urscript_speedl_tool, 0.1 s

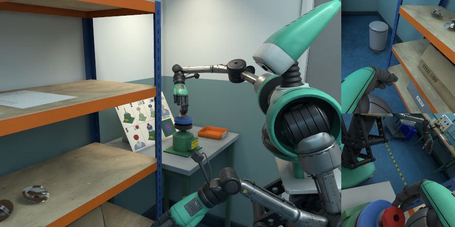R 69 339 1464, 0 100 0, 11 0 -99, 37, tips 15 21 124, 24 73 125, 6 73 125, -10 43 56, -22 42 51. L -5 494 726, -40 71 58, 71 -16 69, 96, tips 15 12 123, 21 -106 124, 4 -106 125, -13 -107 122, -28 -104 102. Base. Camera 569, 0 24 97, 100 0 0

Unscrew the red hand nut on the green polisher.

speedl(in_tool([0.000, 0.000, 0.000, 0.04, 0.01, 1.36]), a=5) # right
rq_move(154) # right
set_thumb([0.000, -0.026, 0.001]) # right
set_index([0.000, 0.022, 0.001]) # right
set_middle([0.000, 0.021, 0.000]) # right
set_ring([0.000, 0.000, 0.000]) # right
set_little([0.000, 0.000, 0.000]) # right
speedl(in_tool([0.000, 0.000, 0.000, 0.00, 0.00, 0.00]), a=5) # left
rq_move(0) # left
set_thumb([0.000, 0.000, 0.000]) # left
set_index([0.000, 0.000, 0.000]) # left
set_middle([0.000, 0.000, 0.000]) # left
set_ring([0.000, 0.000, 0.000]) # left
set_little([0.000, 0.000, 0.000]) # left
set_base([0.000, 0.000, 0.00])
